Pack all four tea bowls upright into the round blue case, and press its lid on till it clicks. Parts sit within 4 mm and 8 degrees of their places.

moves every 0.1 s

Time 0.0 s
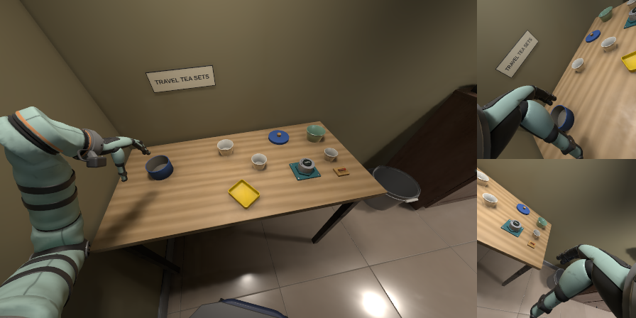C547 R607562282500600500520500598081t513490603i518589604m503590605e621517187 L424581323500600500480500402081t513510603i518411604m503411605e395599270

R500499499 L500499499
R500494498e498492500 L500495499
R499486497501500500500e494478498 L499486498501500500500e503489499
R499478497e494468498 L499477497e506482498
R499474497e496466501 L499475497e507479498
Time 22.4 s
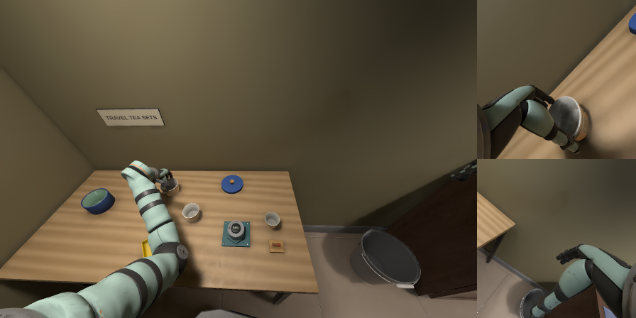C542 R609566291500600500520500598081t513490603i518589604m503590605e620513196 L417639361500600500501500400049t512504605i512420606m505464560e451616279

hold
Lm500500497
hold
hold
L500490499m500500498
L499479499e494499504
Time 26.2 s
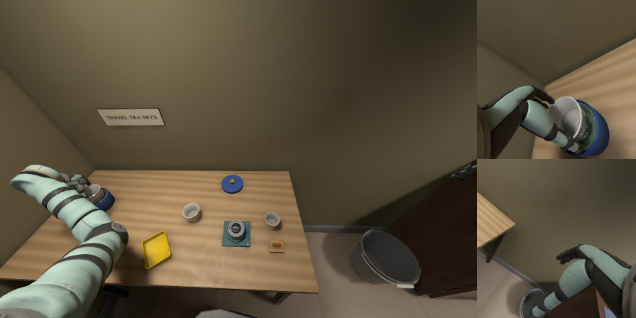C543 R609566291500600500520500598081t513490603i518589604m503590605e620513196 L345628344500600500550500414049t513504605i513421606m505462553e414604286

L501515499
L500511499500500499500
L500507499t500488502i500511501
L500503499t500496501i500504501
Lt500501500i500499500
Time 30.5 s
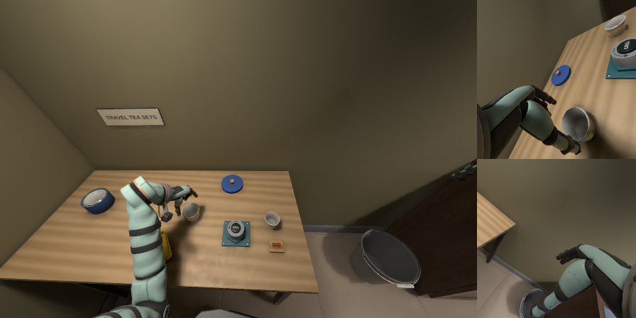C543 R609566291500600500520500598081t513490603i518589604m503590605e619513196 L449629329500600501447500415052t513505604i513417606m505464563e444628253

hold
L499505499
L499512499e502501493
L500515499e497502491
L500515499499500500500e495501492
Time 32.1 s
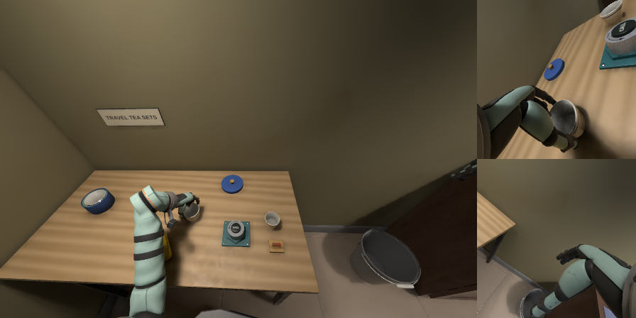C543 R609566291500600500520500598081t513490603i518589604m503590605e620513196 L449640329500600500447500415044t513499604i513421605m505464563e444629248

Lt500495500i500507500
Lt500495500i500507500
Lt500499500i500502500
Lt500492501i500507501m500500499
Lt501486500i501513500m500500497
Lt501482499i501518499
Li501517499m500500497
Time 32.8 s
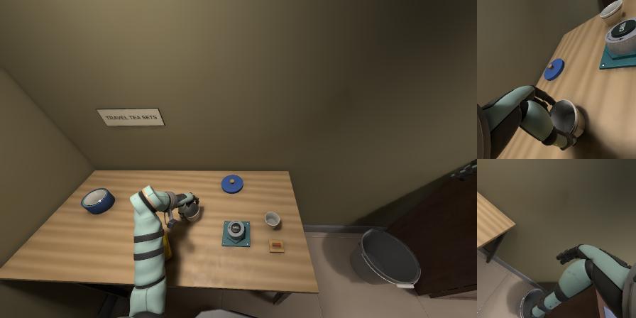C543 R609566291500600500520500598081t513490603i518589604m503590605e620513196 L449640329500600500447500415038t513495605i513426605m505464560e444629248

Lt501483499i501518499m500500497
hold
Lt500483499m500500497
hold
L499494499
L499486499m500500498
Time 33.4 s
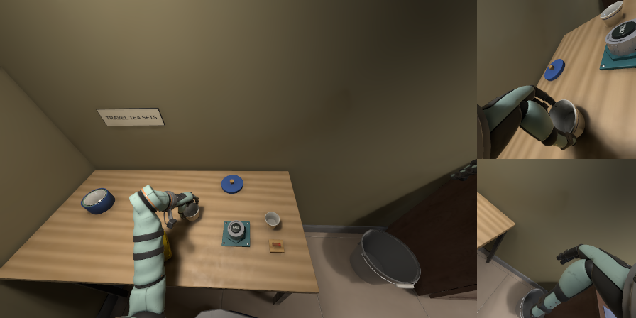C543 R609566291500600500520500598081t513490603i518589604m503590605e620513196 L449638329500600500447500415038t513495605i513426605m505464556e443629248

L498476500500499500500
L494466500500496500500e481496517
L484464501500492500500m500499498e475495519
L470467504500488500500e473493519
L458476506500486499500e475493515
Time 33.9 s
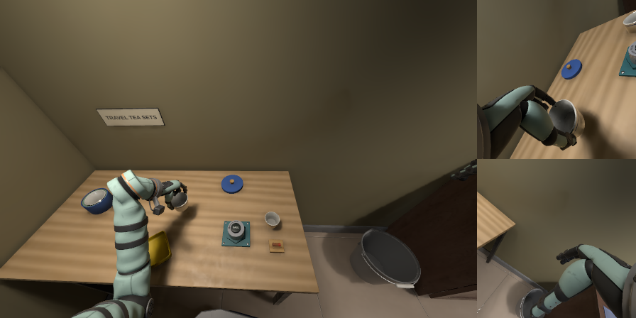C543 R609566291500600500520500598081t513490603i518589604m503590605e620513196 L439622331500600500460500408038t513495605i513426605m505463553e432627256

L451488506500486500500e481494508
L449496506500486500500e488496506
L448498507500486500500e497497509
L448499507500486501500e504496513
L449500507501486501500e505495516
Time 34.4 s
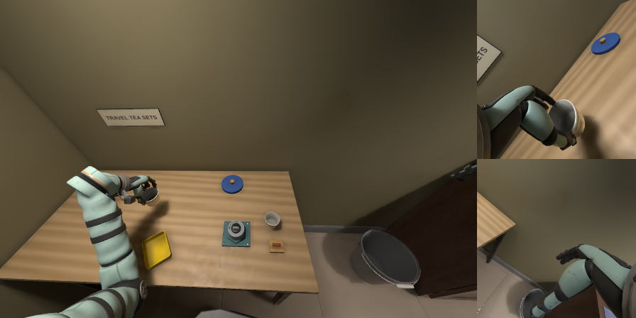C542 R609566291500600500520500598081t513490603i518589604m503590605e620513196 L411620335501600500486500401038t513495605i513426605m505463553e427624262

L449500507500486501500e505493520
L448500506500485501500
L449499506500485501500
L448499507500486501500e496487523
L448500507500486501500
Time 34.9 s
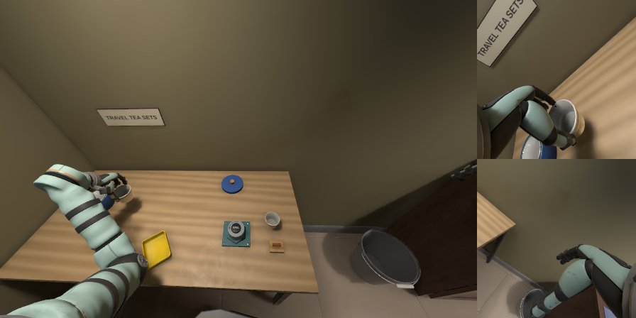C542 R609566291500600500520500598081t513490603i518589604m503590605e620513196 L383620339502600500513500401038t513495605i513426605m505463553e426618273

L449500506500486502500
L449499506500486502500
L449499507500485501500e484481518
L451499507500485501500e483480516
L455499506500486502500e485480515
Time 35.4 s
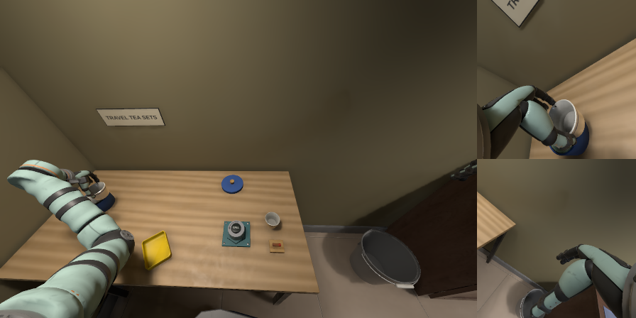C543 R609566291500600500520500598081t513490603i518589604m503590605e620513196 L355620343501600500540499408038t513495605i513426605m505463553e417608283

L464499504500488502500e488483512
L474499503500490501500e492487509
L485498502500493501500e496492505
hold
L499498499
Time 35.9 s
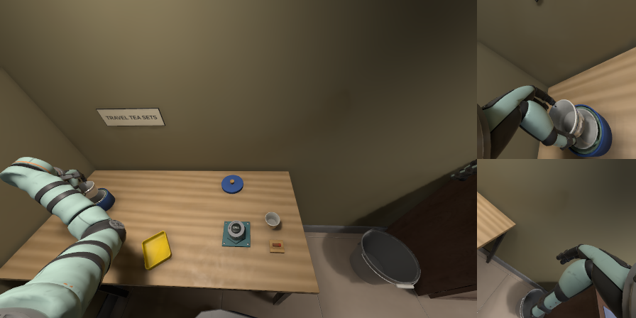C543 R609566291500600500520500598081t513490603i518589604m503590605e620513196 L345620344501600500551500414038t513495605i513426605m505463553e412602287

hold
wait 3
L501498499
hold
hold
hold
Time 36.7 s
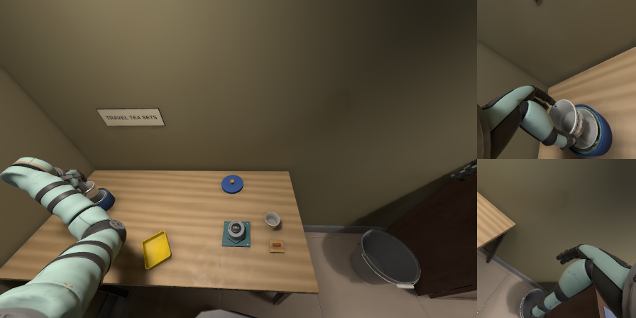C543 R609566291500600500520500598081t513490603i518589604m503590605e620513196 L345620344500600500551500414038t513495605i513426605m505463553e412602287

L500506498
L501514498
L501518498
L501518499
L500516499
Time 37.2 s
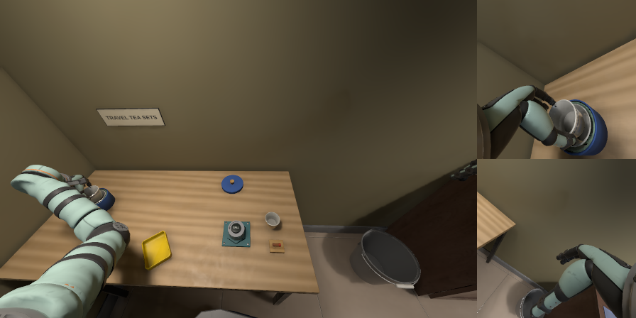C543 R609566291500600500520500598081t513490603i518589604m503590605e620513196 L345628344500600500551500414038t513495605i513426605m505463553e415604287

L500513499
L500509499
L500505499501500501500t501487500i501513500
L500502499t500496500i500504500
L500500499t500501500i500499500
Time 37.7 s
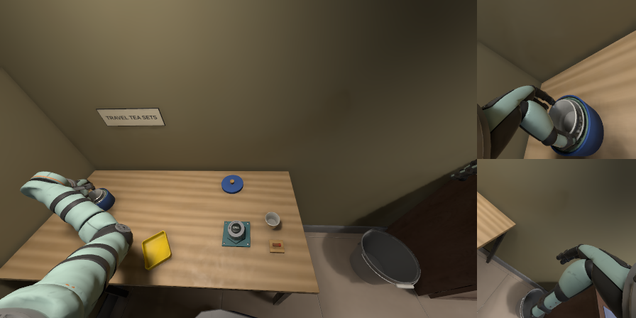C543 R609566291500600500520500598081t513490603i518589604m503590605e620513196 L345634344500600501551501414039t513496605i513426605m505463553e416605286

Lt500501500i500499500
Lt500502500i500498500
Lt500502500i500498500
Lt500506500i500494500m500500501
Lt500508500i500493500m500501505
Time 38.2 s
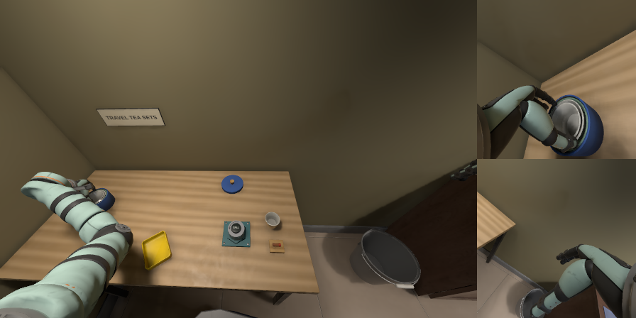C543 R609566291500600500520500598081t513490603i518589604m503590605e620513196 L345634344500600501551501414045t513500604i513421605m505463553e416605286

Lt500505500i500495500m500501506
Lt500505499m500501506
Lt500504499m500500505
L501497498t500505499
L502490498
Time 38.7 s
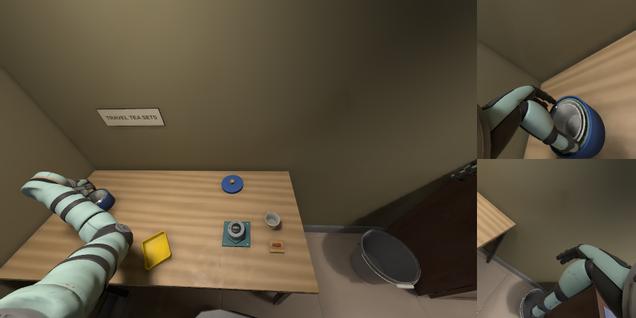C543 R609566291500600500520500598081t513490603i518589604m503590605e620513196 L345634344500600501551501414052t512505604i513416605m505464561e416605286

L505481498t500499500i500502500m500500501e499500500
L520479497500503500500t500494500i500506500e507507497
L537481494500506500500e519514494
L548488493500509499500t500495500i500504500e525518490
L553495492500512499500t500496500i500503500e526519486
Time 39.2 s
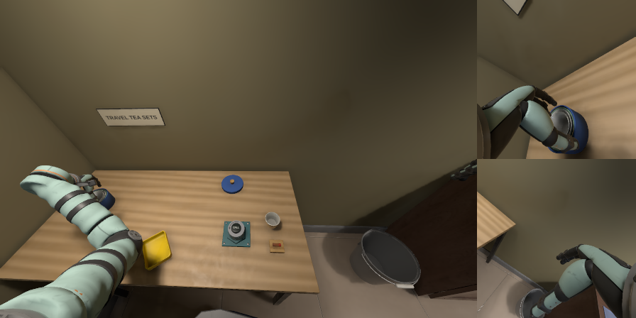C543 R609566291500600500520500598081t513490603i518589604m503590605e620513196 L360625342499600501544501410045t513500604i513422605m505464562e423611283

L554499492499513499500t500498500i500501500e526519484
L554499492499514499500e525517483
L554500492500514499500e524515482
L555500492500514499500e524514482
L555500492500514499500e523512483
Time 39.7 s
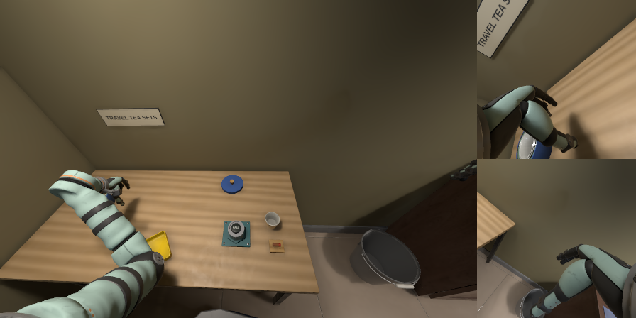C543 R609566291500600500520500598081t513490603i518589604m503590605e620513196 L390625338499600501520501402042t513499604i513423605m505464562e437620273

L554499492500514499500e522509483
L554499492499514499500e522507483
L554500492499514499500e518507481
L554500492500514499500e506509477
L554499492500514499500e495510475
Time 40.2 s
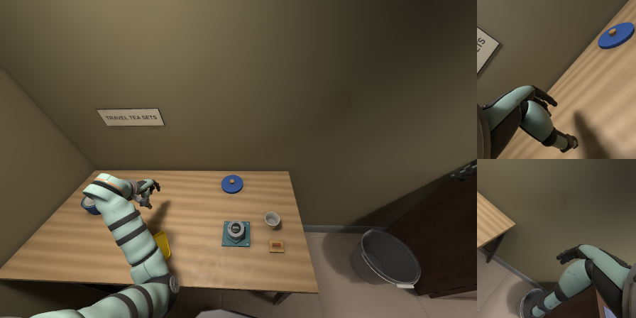C543 R609566291500600500520500598081t513490603i518589604m503590605e619513196 L420625334499600501494501400043t513499604i513423605m505464562e447625262

L554500491499514499500e493508478
L554500492499514498500e495505483
L554500492500514498500e497504487
L554500492500514499500e498503491
L554500492500514499500e505501495
